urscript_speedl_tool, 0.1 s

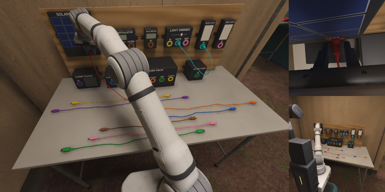R -315 319 702, -21 86 47, 98 16 14, 28. Base. Head -8 44. Camera 550, 0 70 72, 100 0 0

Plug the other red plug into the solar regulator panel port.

speedl(in_tool([-0.019, 0.003, -0.081, 0.00, 0.00, 0.00]), a=5)
rq_move(191)
set_base([0.000, 0.000, 0.00])
set_head([0.00, 0.00])
